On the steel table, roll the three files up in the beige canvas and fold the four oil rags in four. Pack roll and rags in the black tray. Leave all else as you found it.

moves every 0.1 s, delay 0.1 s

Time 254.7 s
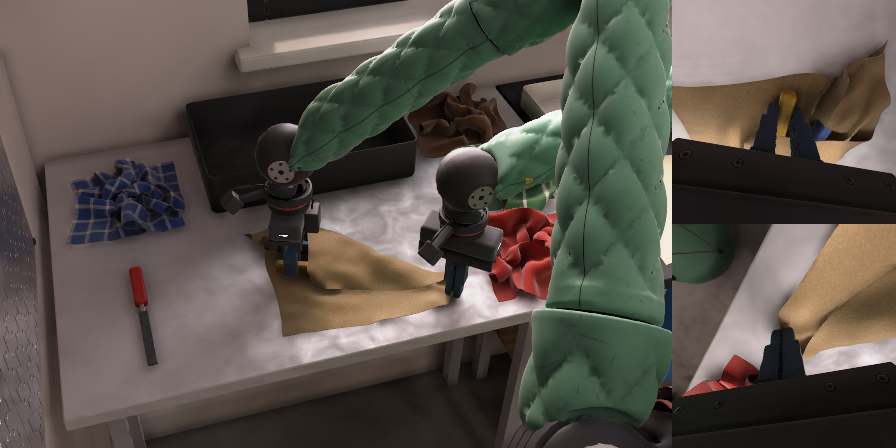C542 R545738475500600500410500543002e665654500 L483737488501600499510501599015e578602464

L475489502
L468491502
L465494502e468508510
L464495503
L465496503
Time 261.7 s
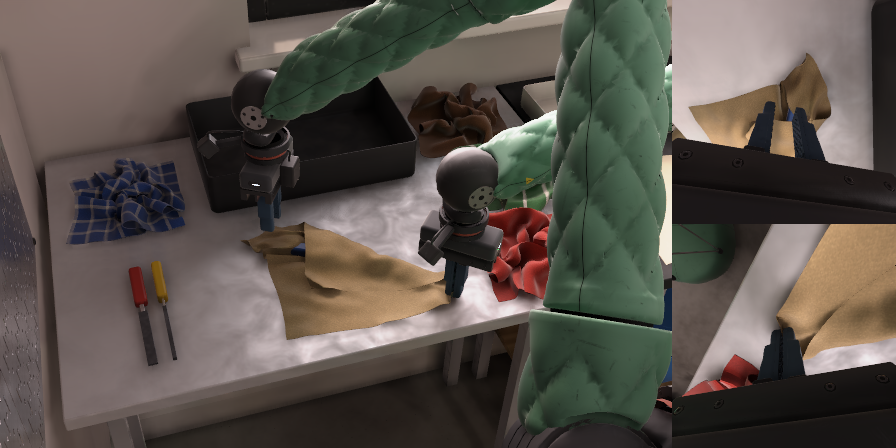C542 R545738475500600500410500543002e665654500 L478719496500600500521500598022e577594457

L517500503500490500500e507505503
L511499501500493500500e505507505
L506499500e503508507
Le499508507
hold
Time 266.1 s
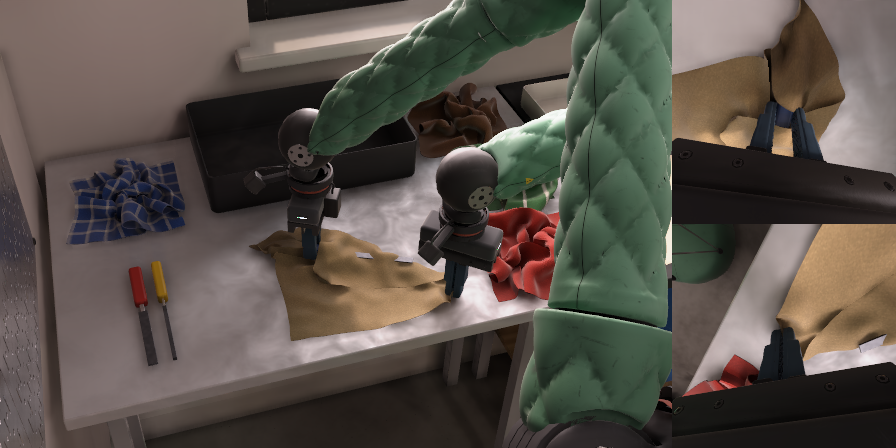C542 R545738475500600500410500543002e665654500 L491737498500600500521500598019e579597460

Le480493498
Le479493497
L501495499500500501500e488496498
L501490499501500503500
L501485499501500506500
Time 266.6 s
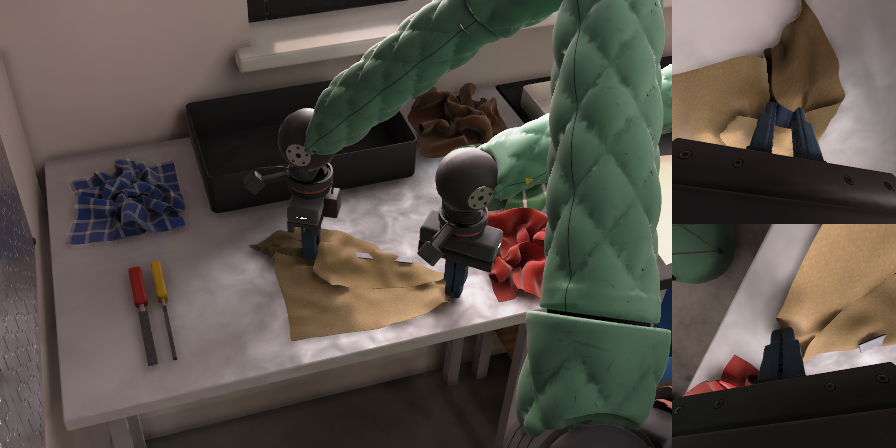C542 R545738475500600500410500543002e665654500 L491736498500600501521500598019e573591456

L501480499501500508500
L497480500501501508500
L490483502501501507500
L484488503501500505500
L481491503501500504500e498512511
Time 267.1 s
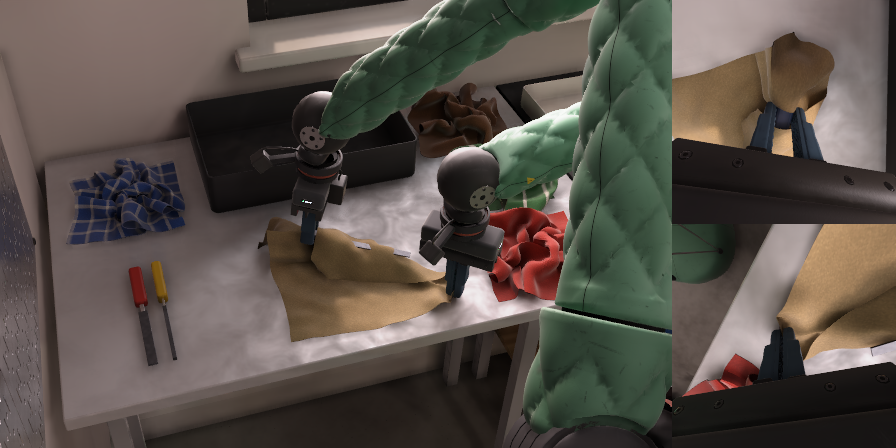C542 R545738475500600500410500543002e665654500 L488728498487599503521500598019e582591454

L480493503501500503500e497514513
L481493503501500503500
L483493503501500503500
L484494502501500503500
L487495502501500503500
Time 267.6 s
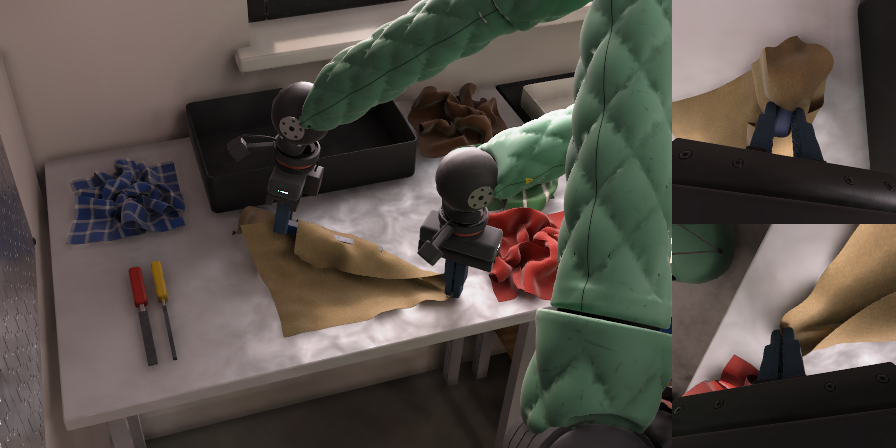C542 R545738475500600500410500543002e665654500 L477725500482598504521500598019e579593457

L490496502
L494496501
hold
hold
hold
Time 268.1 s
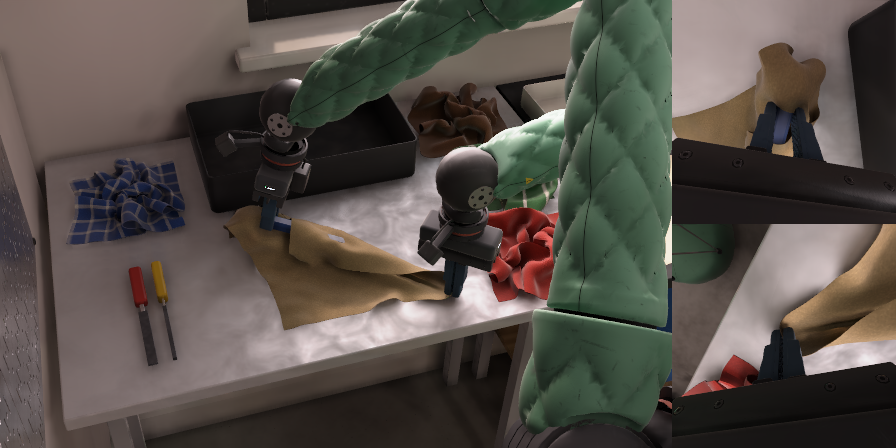C542 R545738475500600501410499543002e665654500 L474724501480598504522500598019e578594457

hold
hold
hold
hold
hold
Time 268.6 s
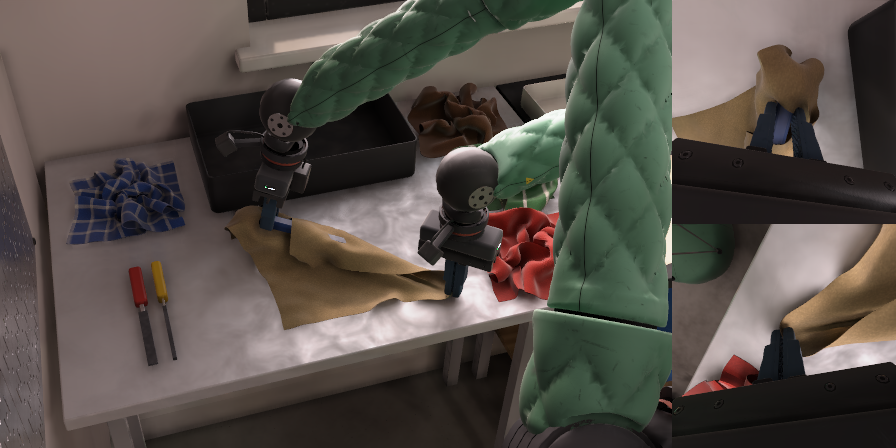C542 R545738475500600501410499543002e665654500 L474724501480598504522500598019e578594457

hold
hold
hold
hold
hold
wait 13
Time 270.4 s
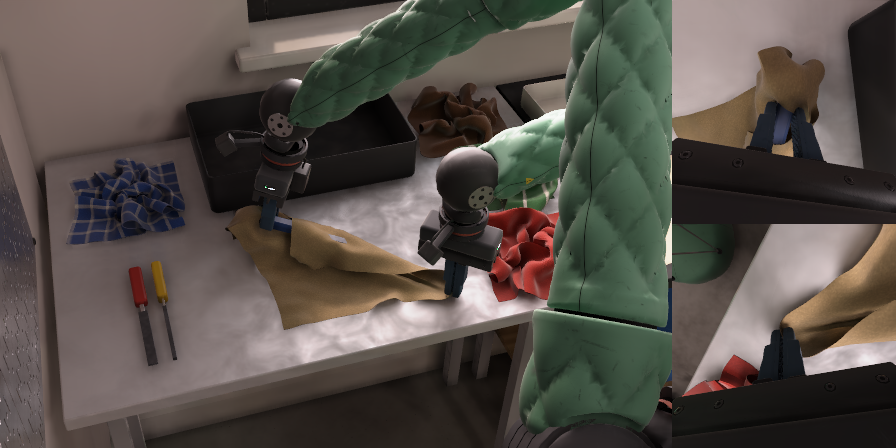C542 R545738475500600501410499543002e665654500 L474724501480598504522500598019e578594457

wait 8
L501501499500499499500
L502505499500499497500
L503510499499500496500
L503513499499500494500
L503515498499499493500
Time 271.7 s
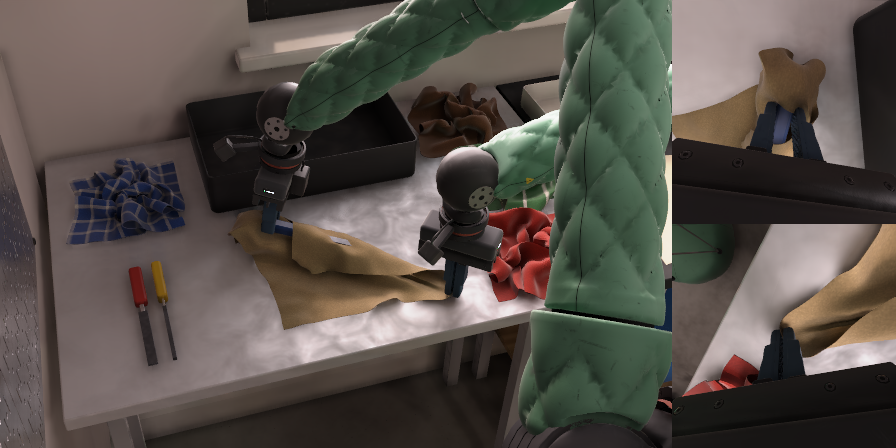C542 R545738475500600501410500543002e665654500 L474728501485599503521500598019e573595459

L503514498499499493500
L504512499499500494500
L504509499499500495500
L503507498499500496500
L502505499499500497500
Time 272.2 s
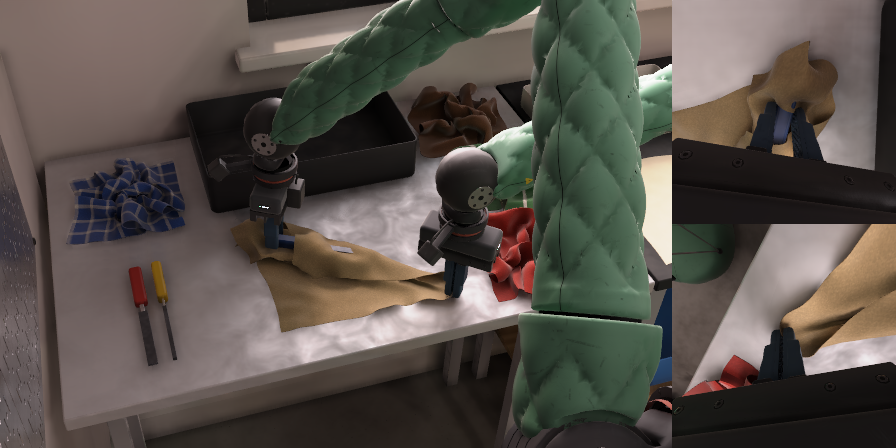C542 R545738475500600500410500543002e665654500 L476735501497600501520500598019e565596461

hold
hold
L501498499
hold
L501498499
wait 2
L501498499500500500512
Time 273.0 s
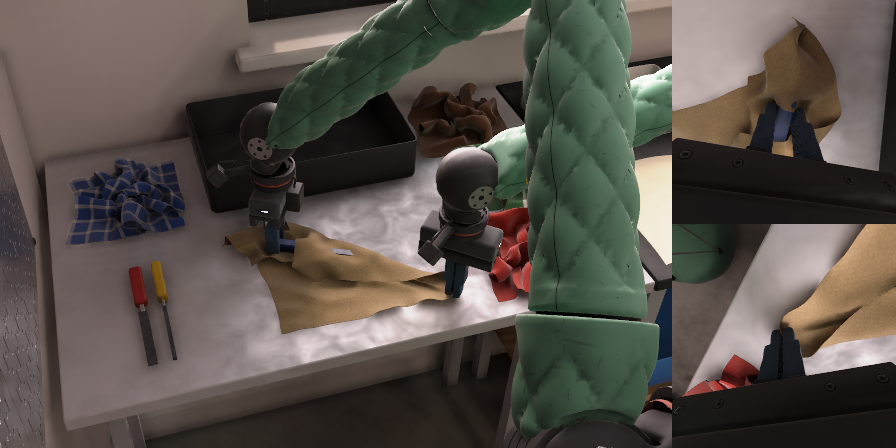C542 R545738475500600500410500543002e665654500 L476737501499600500521500598019e564597462

hold
hold
hold
hold
hold
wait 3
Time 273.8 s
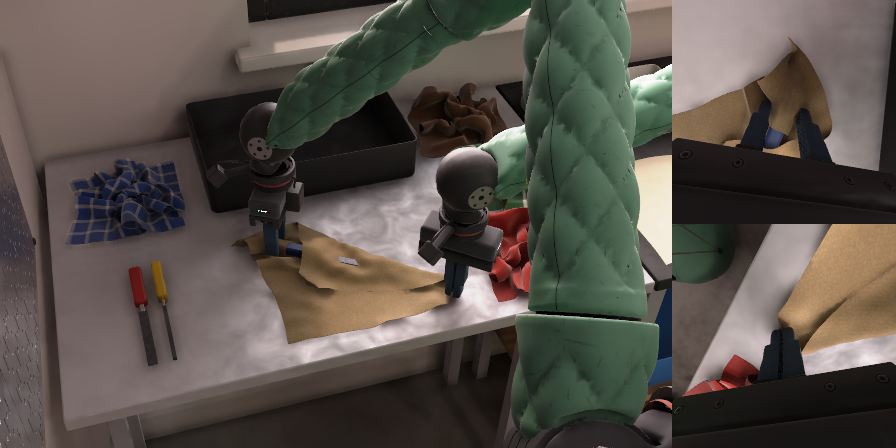C542 R545738475500600500410500543002e665654500 L476737501499600500521500598031e564597462

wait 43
L503496499
L506495498
L509496497
L512498497
L512499497
L510499497
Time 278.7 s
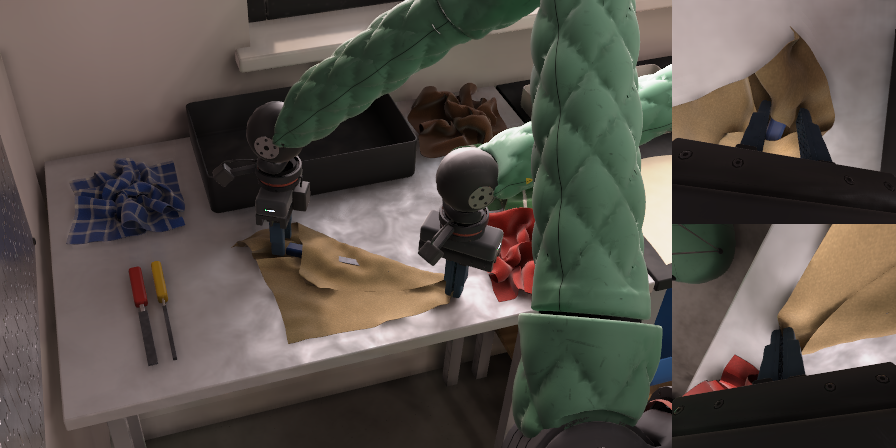C542 R545738475500600500410500543002e665654500 L480736500499600500521500598031e568596461

L507499498
L506499498e497504504
Le496504504
hold
hold
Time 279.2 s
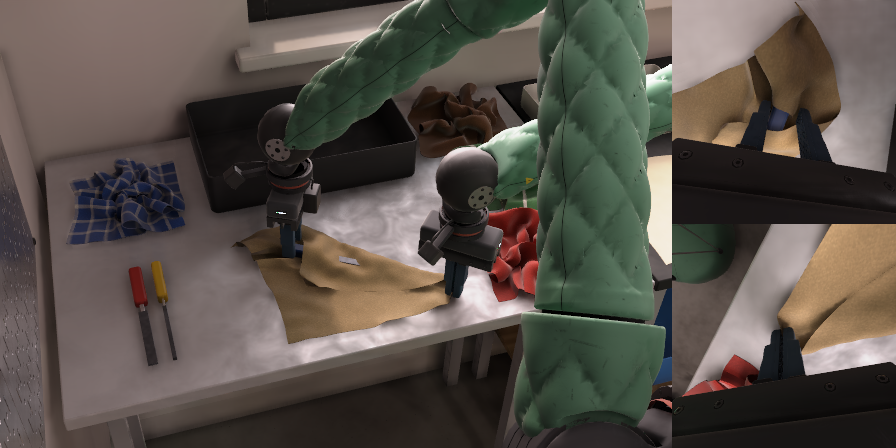C542 R545738475500600500410500543002e665654500 L482736499499600500520500598031e568595460

hold
hold
L501490499
L499481499501501499500
L496473499501504499500
L491471499500507499500
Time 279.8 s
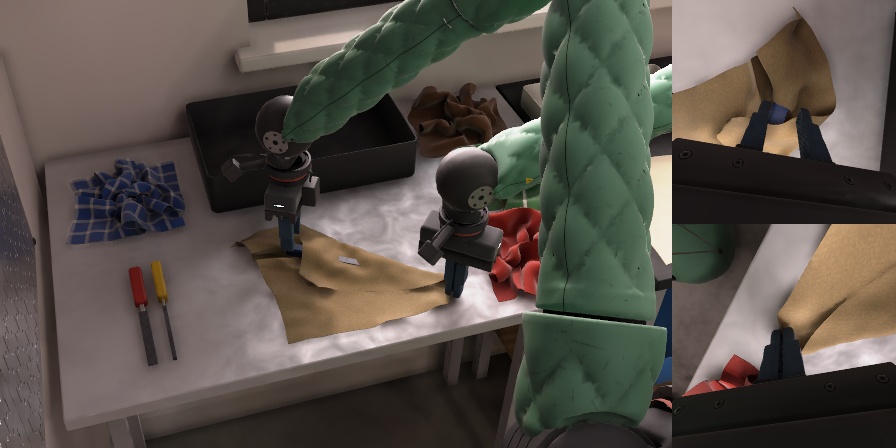C542 R545738475500600500410500543002e665654500 L481730499500600501523499597031e569592457

L486477499500511500500
L483486500500514500500
L481492500500516500500
L481494499500516500500e481506507
L481494499500516501500e487511511
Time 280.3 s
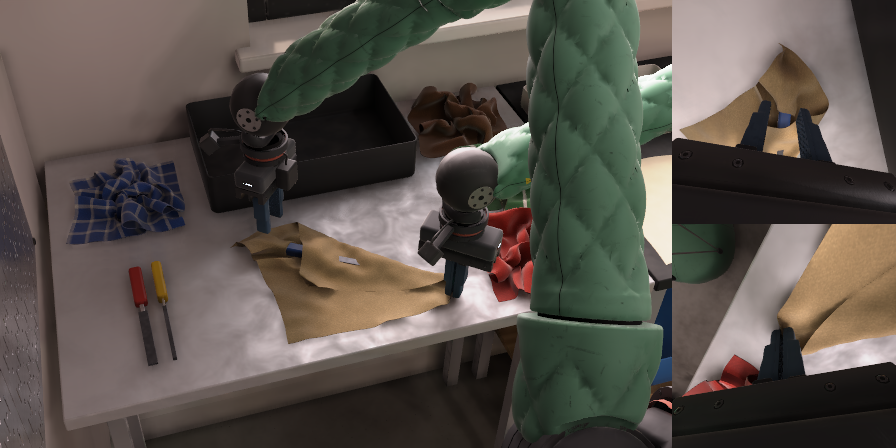C542 R545738475500600500410500543002e665654500 L472723500501600500547499588031e561588454

L482494499500516501500e487511510
L484494499500515500500e488512511
L486495499500512500500e493514514
L490497499500509500500e494512512
L494497499500506500500
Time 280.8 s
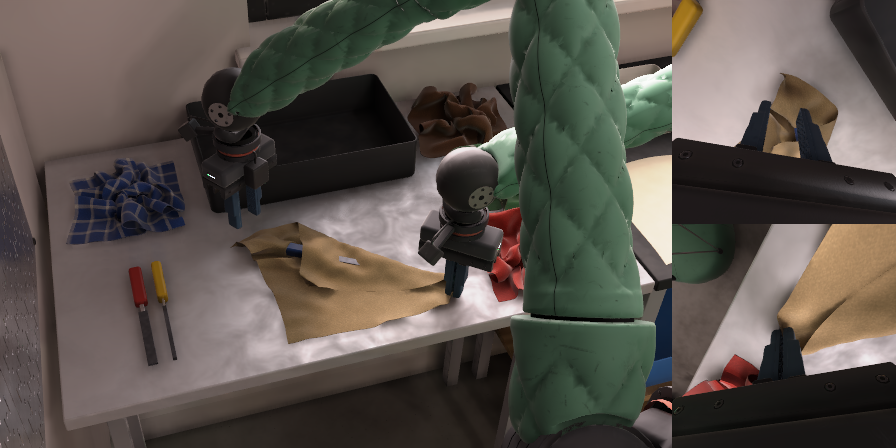C542 R545738475500600500410500543002e665654500 L464722500500600500567500574031e557591456

L497497499501503500500
hold
hold
hold
L501500500500504501506
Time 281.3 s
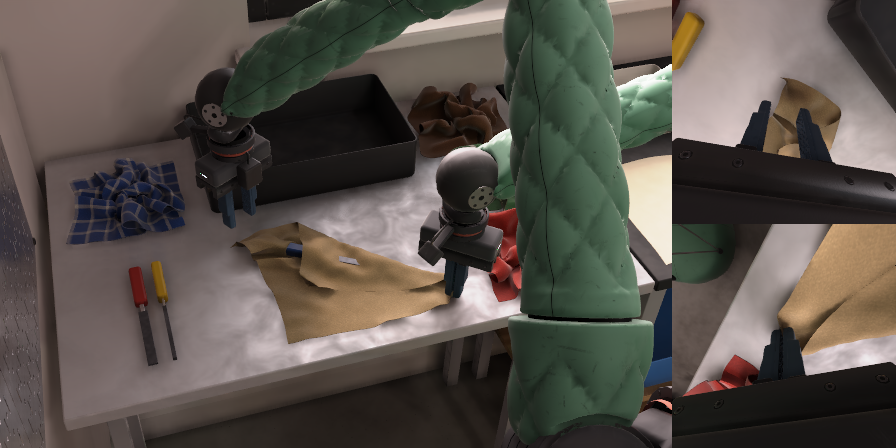C542 R545738475500600500410500543002e665654500 L463721500501600501569499573031e555590456

L500503500500508500500e498513512
L500505501500513500500e499517516
L500507502500516500500e495515513
L500507502500517500500e494514512
L499508500500517499500e496517515
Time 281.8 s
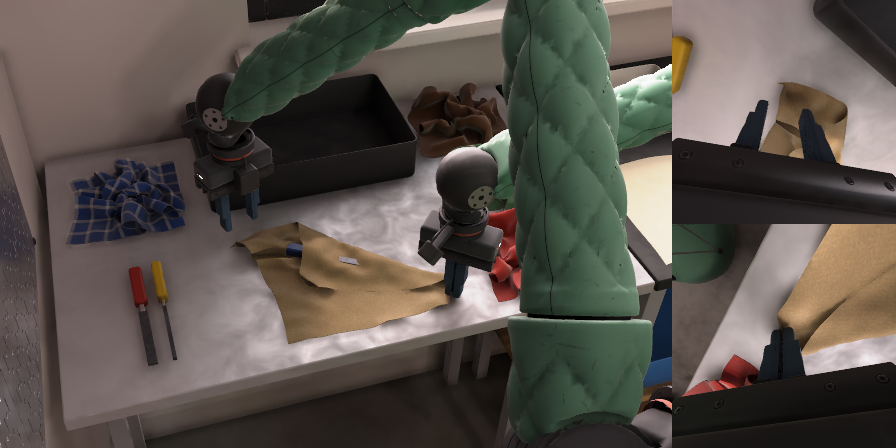C542 R545738475500600500410500543002e665654500 L462725501501600500584499554037e555593458

L500507501501517499500e499519517
L500507501501517500500e499519516
L500508501500517500500e495515513
L500510501500516500500e494516513
L500512501500514500500e497521516
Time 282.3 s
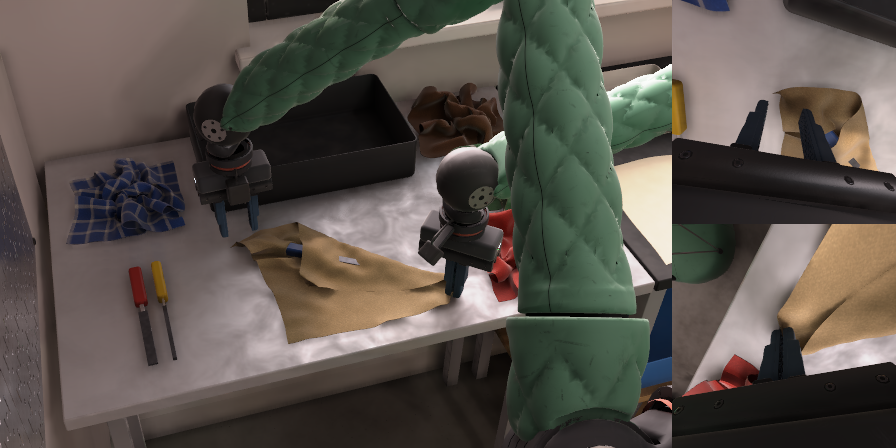C542 R545738475500600500410500543002e665654500 L461731502502600500597498525037e555598463

L500514501500509500500e496520515
L501512500500504500500e493516512
L501509499e493513510
Le495511508
L501500499501500500500
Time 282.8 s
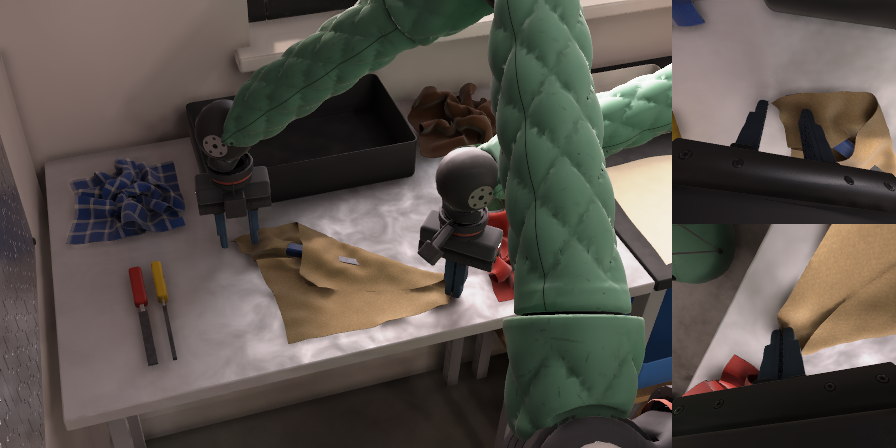C542 R545738475500600500410500543002e665654500 L461737502502600500598498517037e553602466

L501498499
hold
hold
L501501499e501515511
L501504499e502519514
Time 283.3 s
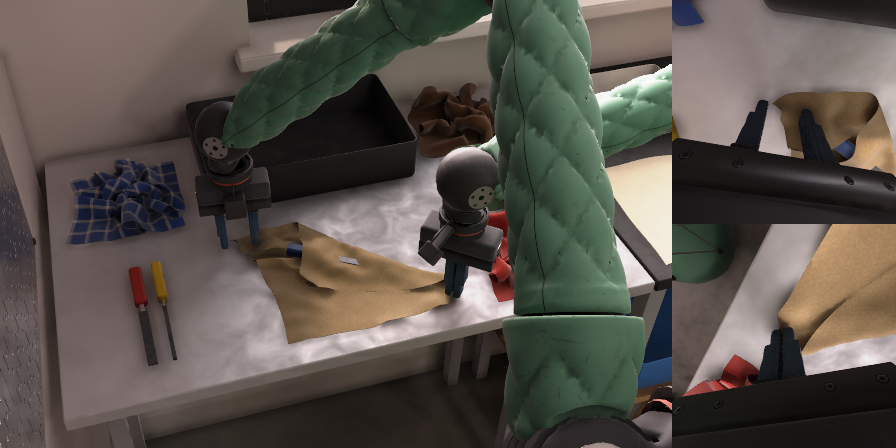C542 R545738475500600500410500543002e665654500 L461737502502600500599498517037e554603466

L501503499500501500500e500516512
hold
L501500499500500500500
hold
hold
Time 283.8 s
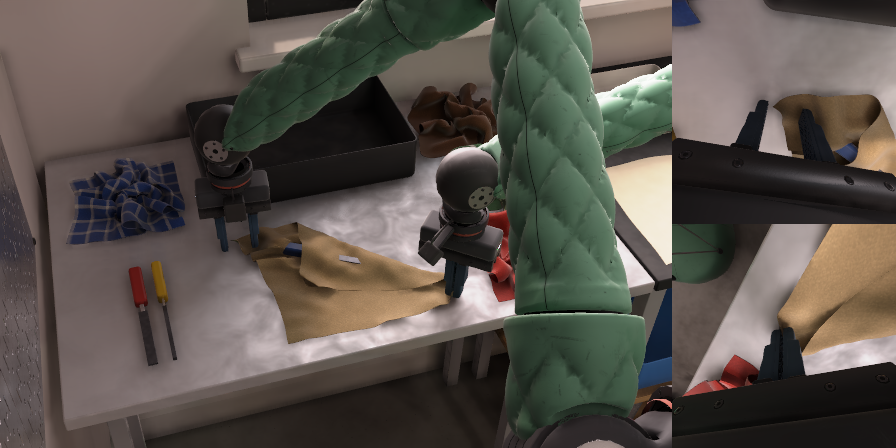C542 R545738475500600500410500543002e665654500 L461738502503600500599497516037e554604468

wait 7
L501500499
hold
hold
hold
hold
hold
hold
L501500499500500501493
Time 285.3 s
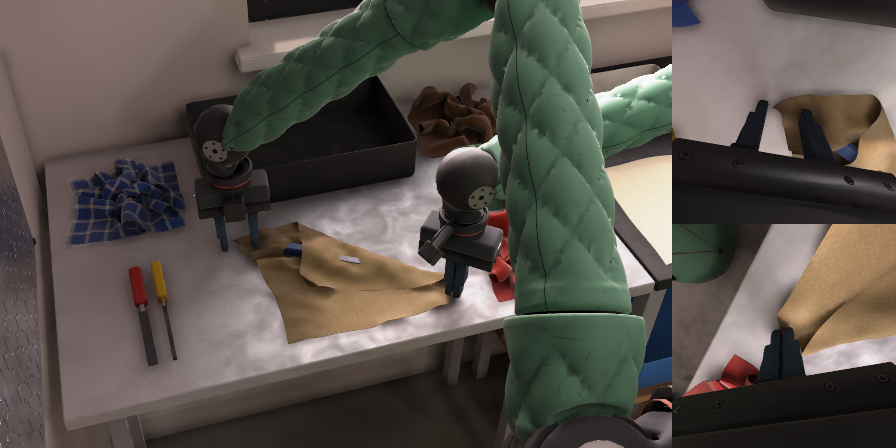C542 R545738475500600500410500543002e665654500 L461738502503600500599497516037e554604468

L502500499
L503500499
L504499499500500500493
L504499499
L503499499500500500493
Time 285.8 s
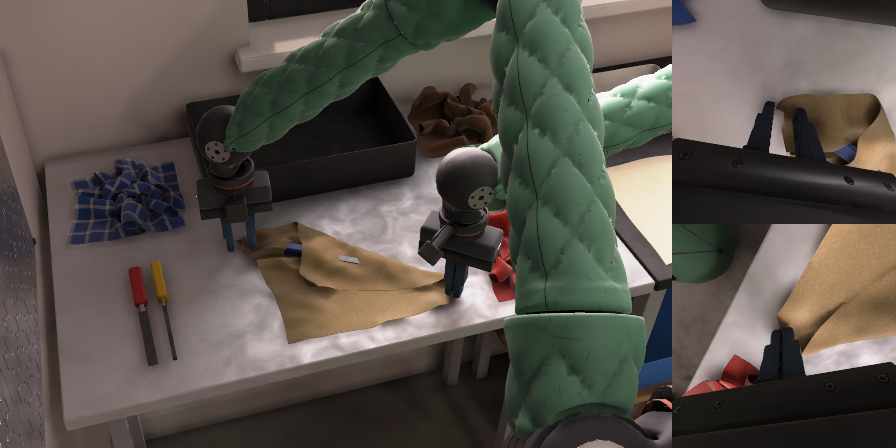C542 R545738475500600500410500543002e665654500 L462739502503600500599497516023e555604468

L503499500
L503499500500500500494
L504500500
L504500499500500501497
L503500499
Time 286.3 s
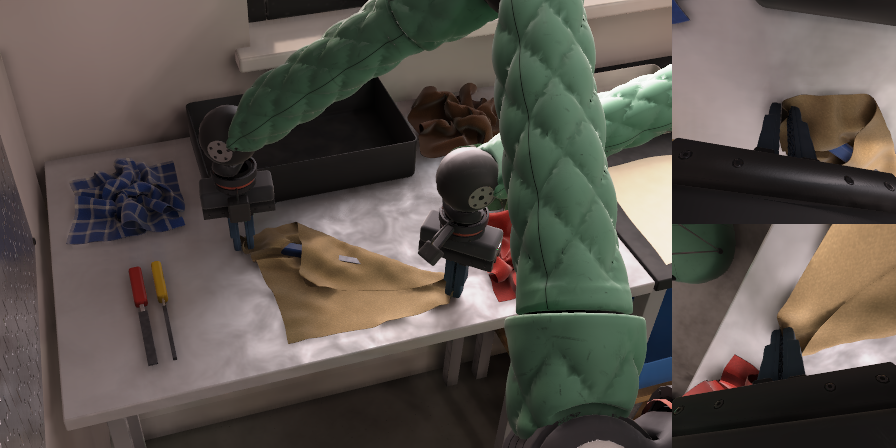C542 R545738475500600500410500543002e665654500 L463739503502600500599498516004e556604468

L502500499500500500497
hold
hold
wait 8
Le493505503
Le486499498
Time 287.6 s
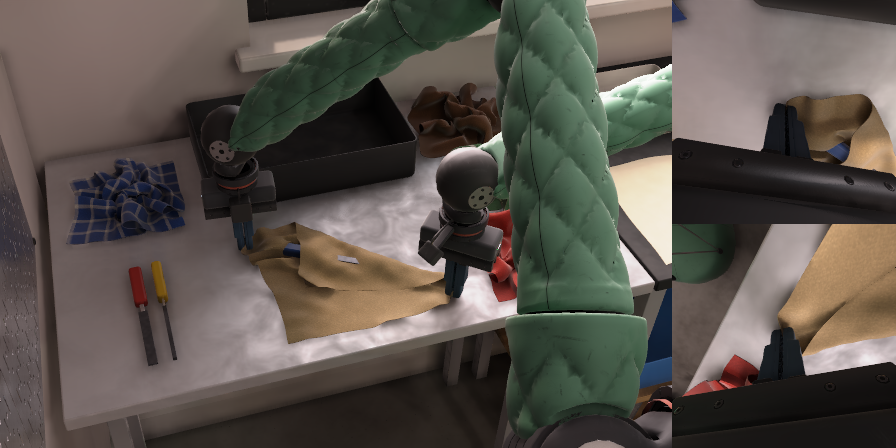C542 R545738475500600500410500543002e665654500 L463739503503600500599498516002e555604468

Le481495495
L501499499e482495495
L502494499500497501500e495501501
L504488499500493501500e512507506
L508480499500489501500e521508507
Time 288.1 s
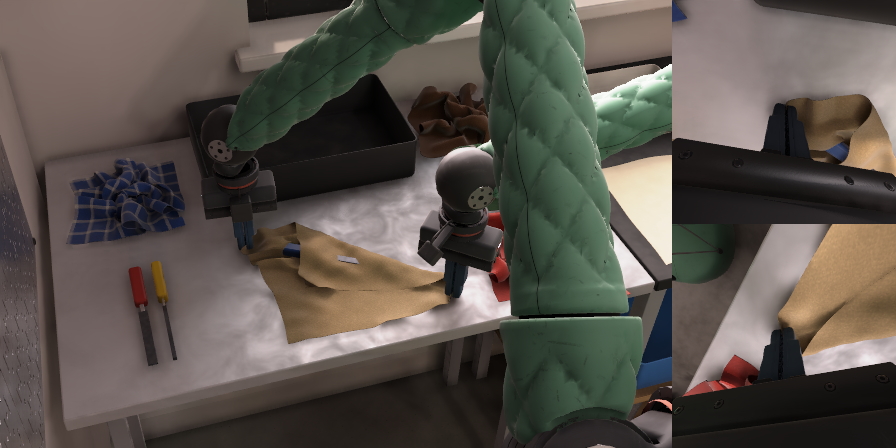C542 R545738475500600500410500543002e665654500 L464738503502600500598498520002e553599464

L509476498500487501500e522506505
L510474498500486501500
L511476498500486501500
L514478498500487501500
L518481498500488501500
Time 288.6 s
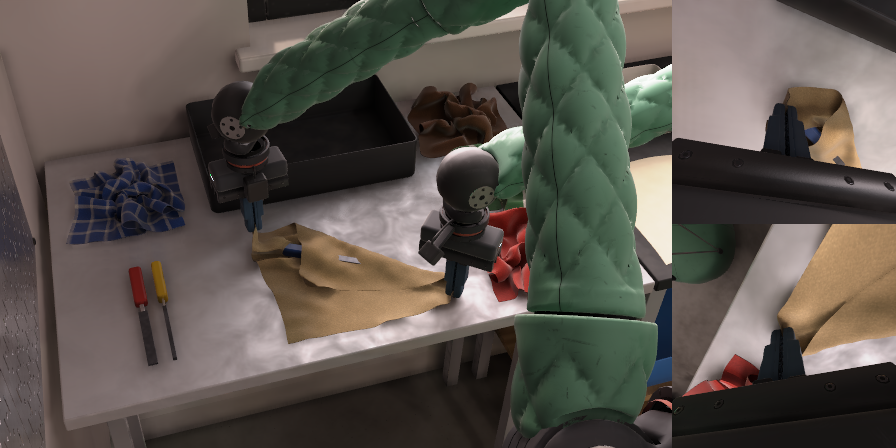C542 R545738475500600500410500543002e665654500 L469726502500600501591499542002e567598462

L522484499500489500500
L524487499500491500500
L522490498500493500500
L518493498500495500500e509500499
L514495499500496500500e503498498
